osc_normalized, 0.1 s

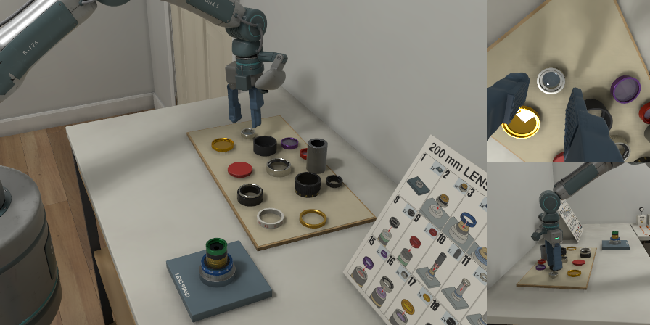R 710 151 63, 5 -10 -99, 58 -81 11, 46. Base. Camera 172 -1038 757, 33 78 -53, 92 -40 0

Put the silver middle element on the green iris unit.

[0.003, 0.006, -0.026, 0.000, 0.000, 0.000, -0.02, 0.000, 0.000, 0.000]
